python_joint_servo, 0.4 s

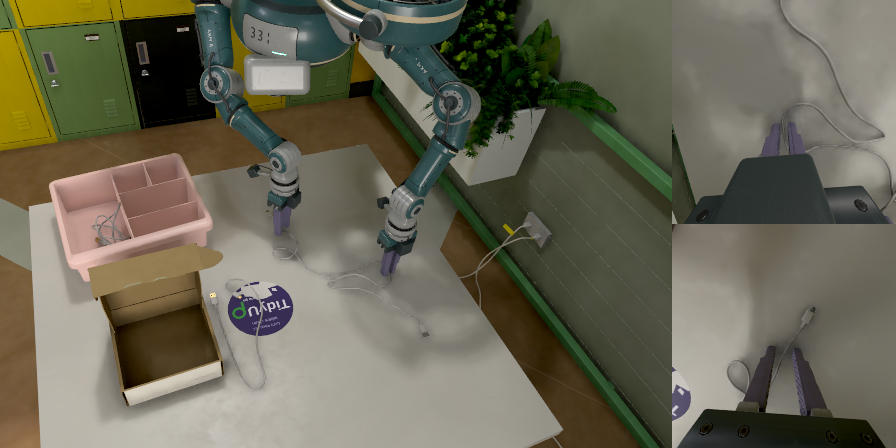R joints 36 -16 -87 52 -144 74 172, 220 86 762, 0 0 -100, -99 13 0, 25. L joints 62 66 -123 84 -103 30 -98, 228 377 764, 1 0 -100, 79 -62 1, 11. Torso joints 633. Camera 1058 471 1762, -66 -19 -72, -38 92 10
right.servo_j([0.620, -0.279, -1.517, 0.910, -2.511, 1.292, 3.005])
right.gripper.move(0.025)
left.servo_j([1.081, 1.144, -2.152, 1.470, -1.794, 0.532, -1.717])
left.gripper.move(0.011)
torso.move(0.633)

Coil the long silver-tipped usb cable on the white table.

right.servo_j([0.620, -0.281, -1.516, 0.907, -2.510, 1.291, 3.003])
right.gripper.move(0.000)
left.servo_j([1.082, 1.144, -2.151, 1.467, -1.787, 0.535, -1.721])
left.gripper.move(0.000)
